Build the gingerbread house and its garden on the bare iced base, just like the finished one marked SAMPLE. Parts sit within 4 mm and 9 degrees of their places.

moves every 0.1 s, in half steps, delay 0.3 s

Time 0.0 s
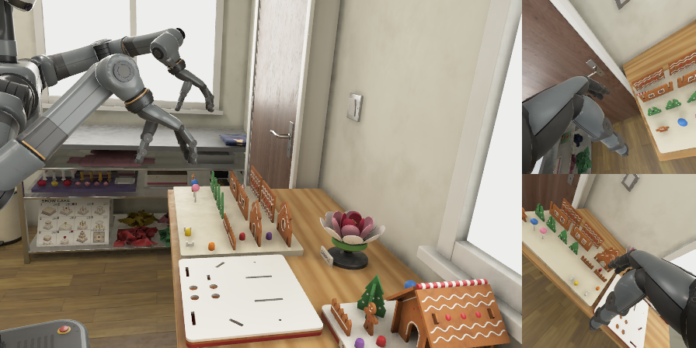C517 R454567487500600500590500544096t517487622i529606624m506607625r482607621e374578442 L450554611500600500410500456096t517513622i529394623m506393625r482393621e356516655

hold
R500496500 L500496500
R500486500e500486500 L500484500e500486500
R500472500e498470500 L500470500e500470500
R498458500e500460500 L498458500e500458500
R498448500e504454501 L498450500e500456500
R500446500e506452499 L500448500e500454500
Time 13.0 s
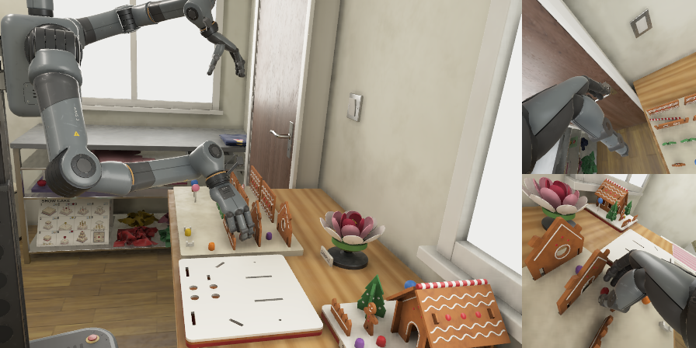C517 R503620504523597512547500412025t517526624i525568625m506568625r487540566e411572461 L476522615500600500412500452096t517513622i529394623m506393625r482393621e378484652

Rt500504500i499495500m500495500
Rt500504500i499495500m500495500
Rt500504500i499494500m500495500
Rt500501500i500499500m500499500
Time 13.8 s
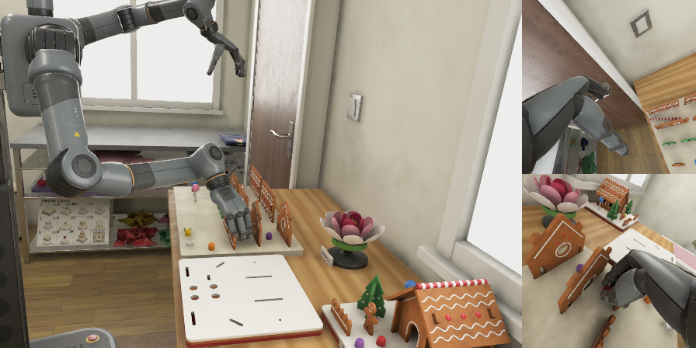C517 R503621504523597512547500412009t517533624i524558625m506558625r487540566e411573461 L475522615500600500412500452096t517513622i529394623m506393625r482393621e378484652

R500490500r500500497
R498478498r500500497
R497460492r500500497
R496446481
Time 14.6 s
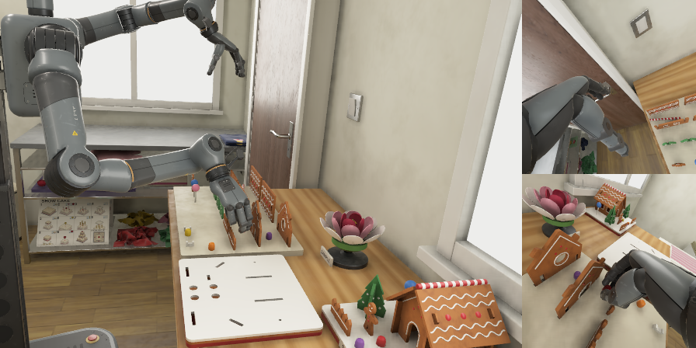C517 R502613502523597512547500412007t517535623i524558624m506558625r487540560e411572459 L476522616500600500412500452096t517513622i529394623m506393625r482393621e378484652

R481504405
R481514405
R481518405e447466459
R481522405498500502500
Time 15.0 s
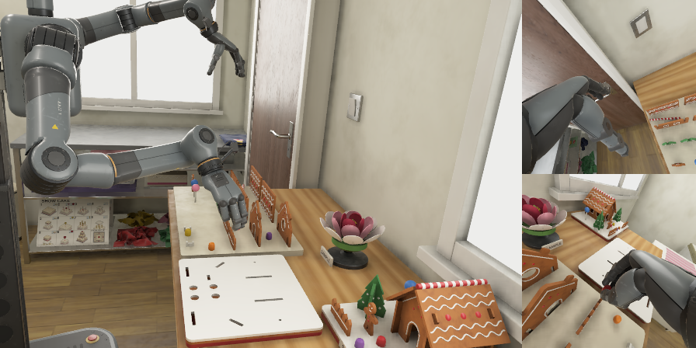C517 R499606488523597512547500412007t517535623i524558624m506558625r487541558e403566448 L476522615500600500412500452096t517513622i529394623m506393625r482393621e378485652

R480526407
R482528411
R483528419
R487526434e472480486
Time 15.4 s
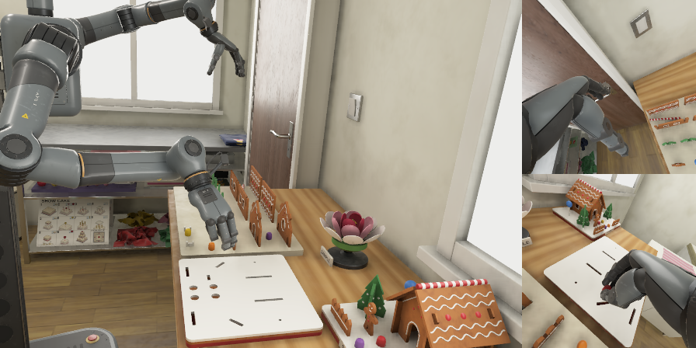C517 R494610464522597512547500412007t517535623i524558624m506558625r487542557e391559439 L476522615500600500412500452096t517513622i529394623m506393625r482393621e378484652

R492522457
R495516477500500498500
R497510492
R498504498500500500500
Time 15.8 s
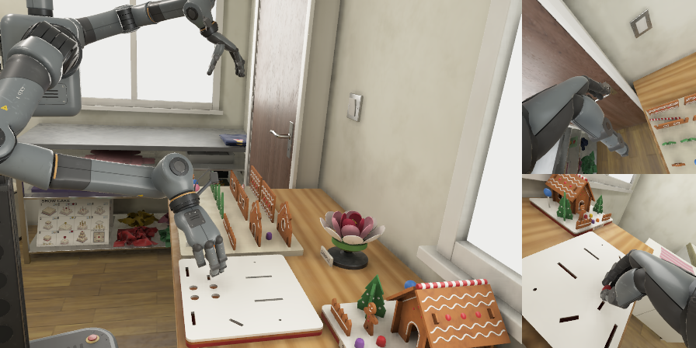C517 R490616447522597511548500412007t517535623i524558624m506558625r487542557e382555436 L475522615500600500412500452096t517513622i529394623m506393625r482393621e378484652

hold
hold
hold
R502500500
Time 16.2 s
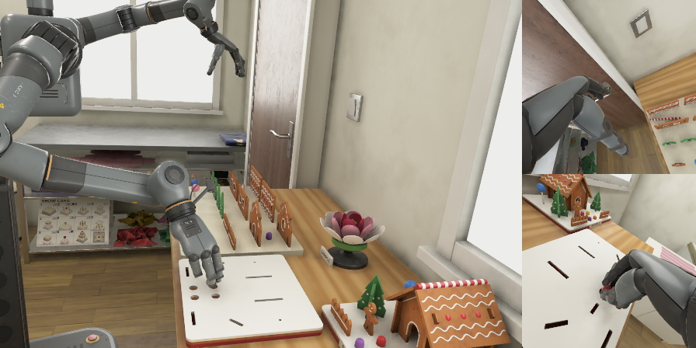C517 R489618444523597512548500412007t517535623i524558624m506558625r487542557e381554435 L476522616500600500412500452096t517513622i529394623m506393625r482393621e378484652

R504502503
R506504503
R504506501
R502506500
R500508500
R498508500
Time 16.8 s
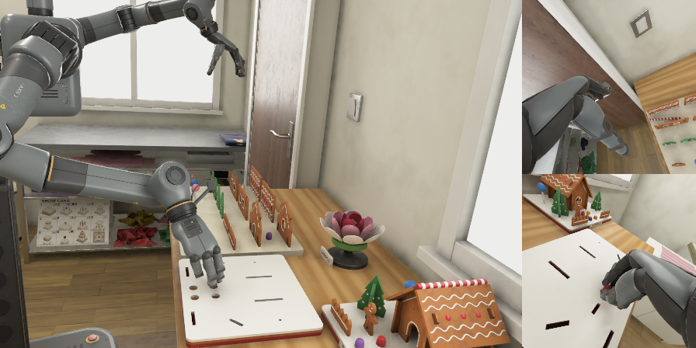C517 R490619444523597512548499412007t517535623i524558624m506558625r487542557e382555436 L475522615500600500412500452096t517513622i529394623m506393625r482393621e378484652

R498508500
R500506500
R500500500
hold
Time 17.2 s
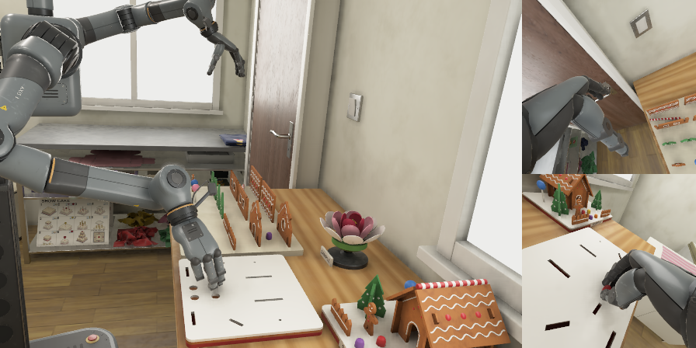C517 R490620444523597512548499412007t517535623i524558624m506558625r487542557e382555436 L476522615500600500412500452096t517513622i529394623m506393625r482393621e378484652

R500500500
hold
hold
hold
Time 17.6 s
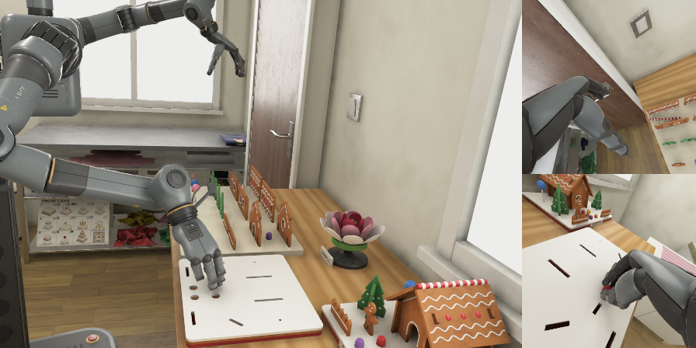C517 R490620444523597512548499412007t517535623i524558624m506558625r487542557e382556436 L475522616500600500412500452096t517513622i529394623m506393625r482393621e378484652

hold
R500498500
R500496500
R500494500
hold
R498498502
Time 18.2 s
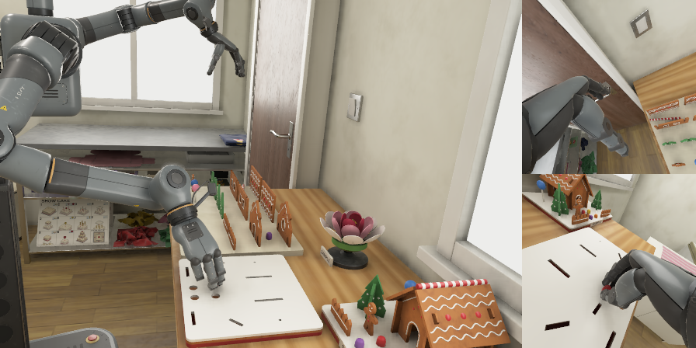C517 R490620444523597512548500412007t517535623i524558624m506558625r487542557e382555436 L476522615500600500412500452096t517513622i529394623m506393625r482393621e378484652

hold
R500502500
R500506500
R500508500
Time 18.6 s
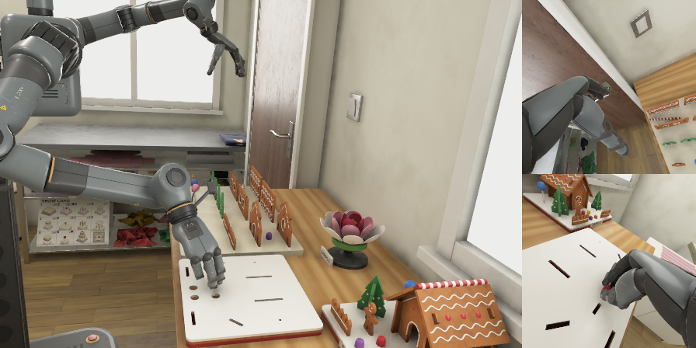C517 R490620444523597512548499412007t517535623i524558624m506558625r487542557e382555436 L476522615500600500412500452096t517513622i529394623m506393625r482393621e378484652

R500508500
hold
R500500500
hold
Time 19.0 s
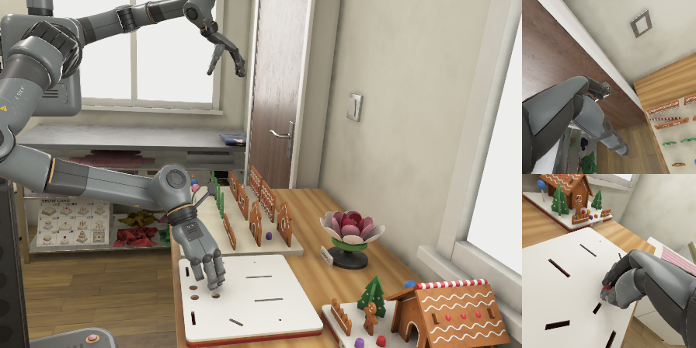C517 R490620444523597512548499412007t517535623i524558624m506558624r487542557e382556436 L476522615500600500412500452096t517513622i529394623m506393625r482393621e378484652

hold
hold
hold
hold
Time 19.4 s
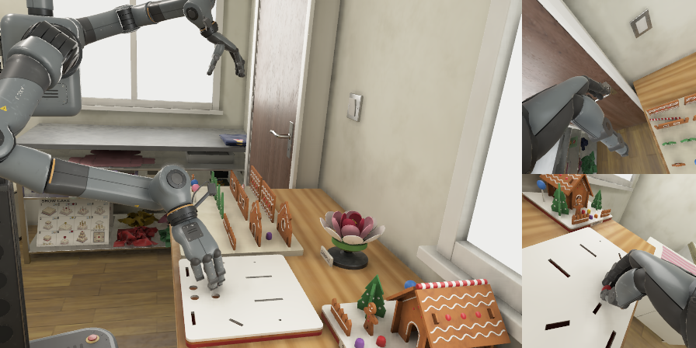C517 R490620444523597512548499412007t517535623i524558624m506557624r487542557e382556437 L476522615500600500412500452096t517513622i529394623m506393625r482393621e378484652

R500498500
R500496500
R500496500
R500496500
R500496498
hold
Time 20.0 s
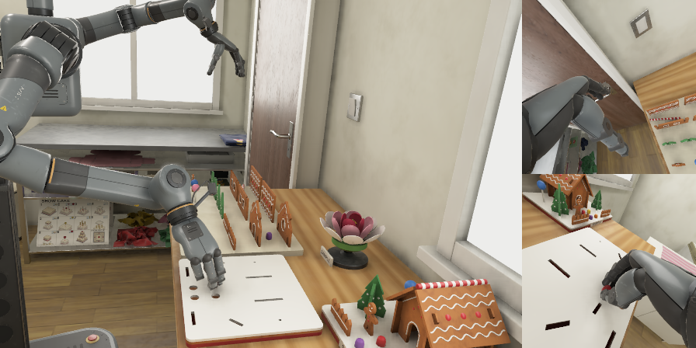C517 R490620444523597512548500412007t517535623i524558624m506558625r487542557e382556436 L476522615500600500412500452096t517513622i529394623m506393625r482393621e378484652

R500500500t500508498i500496499m500495497r500501499
R500504500
R500508500
R500508500
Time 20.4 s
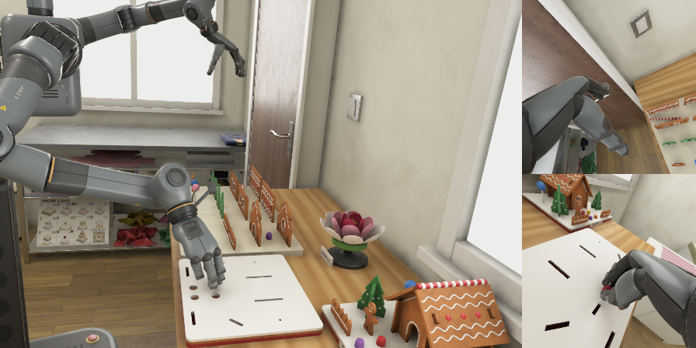C517 R490620444523597512548500412007t517535623i524558624m506558625r487542557e382555436 L475522615500600500412500452096t517513622i529394623m506393625r482393621e378484652

R500506500
hold
R500500500
hold
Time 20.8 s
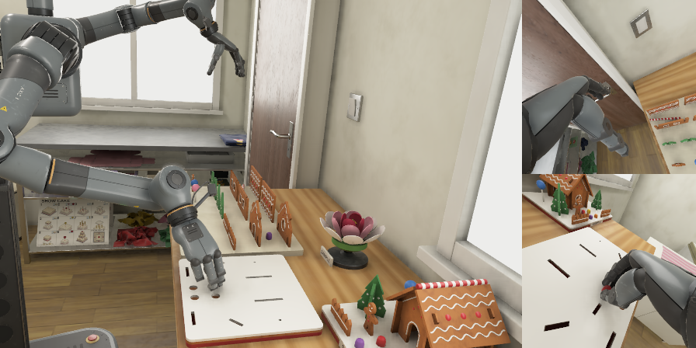C517 R490621444523597512548499412007t517534623i524558625m506557624r486543556e382556437 L475522615500600500412500452096t517513622i529394623m506393625r482393621e378484652

hold
hold
hold
hold
Rt500507498m500496499
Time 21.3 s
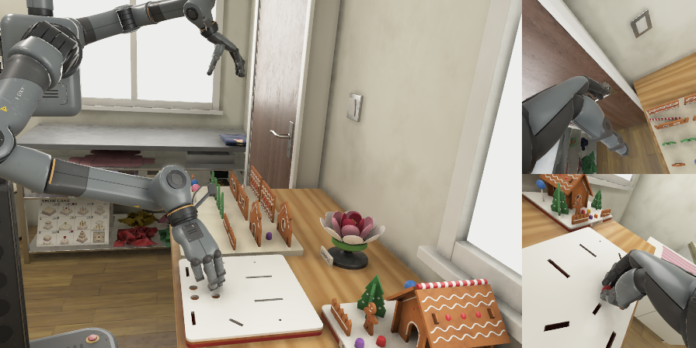C517 R490621444523597512548499412007t517534623i524558625m506557624r486543556e382556437 L476522615500600500412500452096t517513622i529394623m506393625r482393621e378484652

R498498500t500503500i500499500m500498500
Rt500499500i500501500m500501500
R500498500t500499500i500501500
R500496500t500498500i500502500m500502500
Rt500498500i500502500m500503500
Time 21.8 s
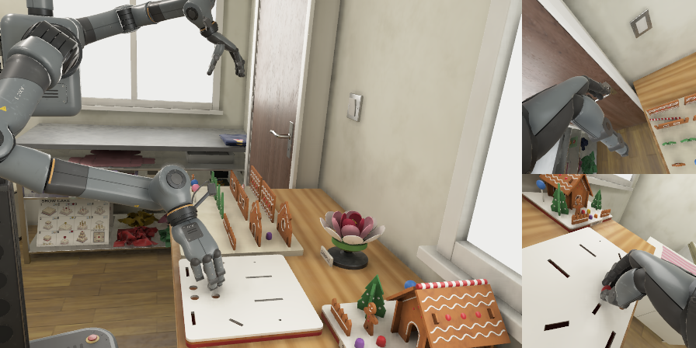C517 R490620444523597512548499412008t517534624i524558625m506558624r486543556e382556437 L476522615500600500412500452096t517513622i529394623m506393625r482393621e378484652

Rt500496500i500505500m500505500r500500501
Rt500495500i501507500m500506500r500499505
Rr500497506
Ri500503500r500498507
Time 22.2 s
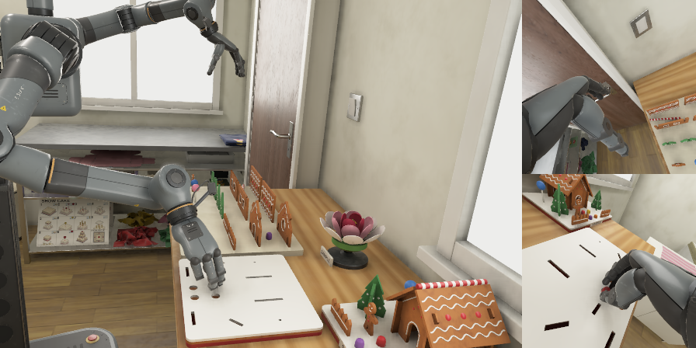C517 R490620444523597512548500412012t517532624i525560625m506560624r486543556e382556437 L476522615500600500412500452096t517513622i529394623m506393625r482393621e378484652

R500498500r500499505
R500486500m500501500r500500504
R502474502500498502500
R512462516498494502500
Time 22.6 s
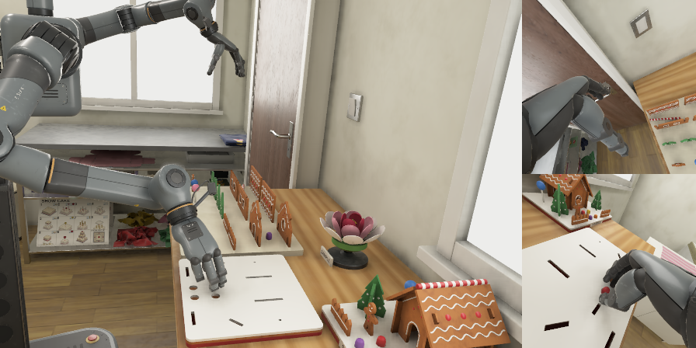C517 R490620444523597512548499412022t516527624i525567625m506566624r487540563e382556437 L476522615500600500412500452096t517513622i529394623m506393625r482393621e378484652

R524456531496488501500t500498500i500502500m500502500
R543458554496478503500t500496500i500503500m500504500e548488490
R557466574493470505500i500503500e567490495
R559474587493466505500e572496504
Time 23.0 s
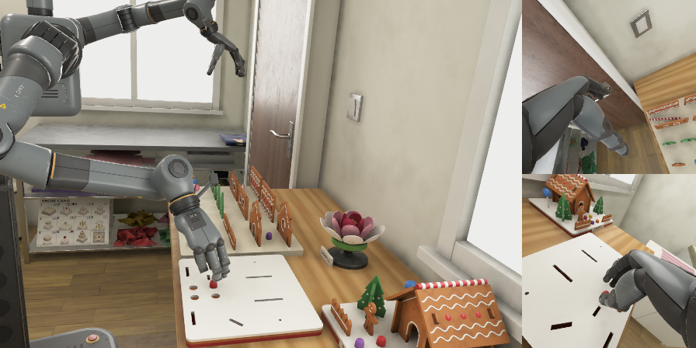C517 R492614446522597511551499414023t516527624i525567625m506566624r487540566e382554435 L475522615500600500412500452096t517513622i529394623m506393625r482393621e378484652

R554480592494466503500e571498510
R542486596494468503500e567500515
R529490599494468503500
R508494602493466505500
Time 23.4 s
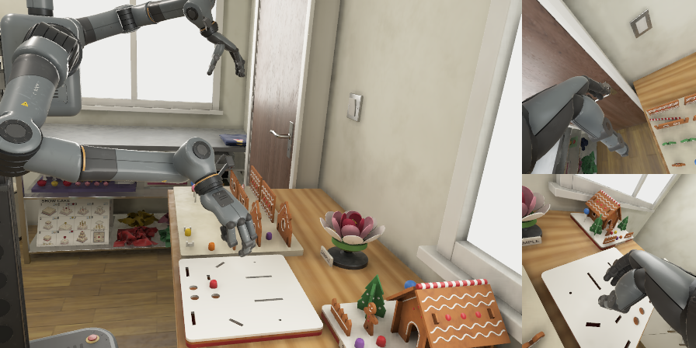C517 R504607462516598511569497427030t516523624i526570625m506570624r487540566e396553435 L476522615500600500412500452096t517513622i529394623m506393625r482393621e378484652

R484496601493466505500
R456500589494466503500e508498501
R430504573494468503500e489490488
R412506557493468505500
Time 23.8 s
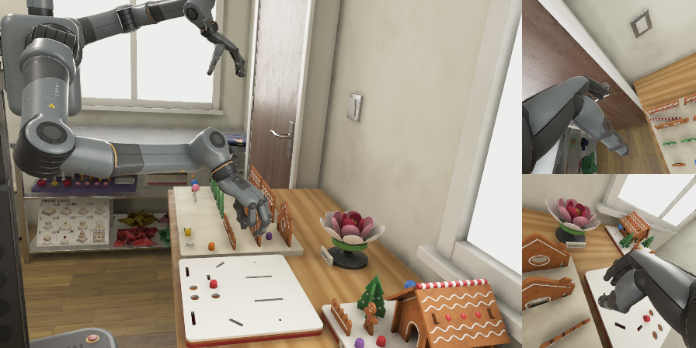C517 R509605484510599508585496447030t516523624i526570625m506570624r487540566e409554439 L476522615500600500412500452096t517513622i529394623m506393625r482393621e378484652

R403506544495466505500
R401510533495466505500
R402514525493468505500e462472471
R409518518493472505500e465474475
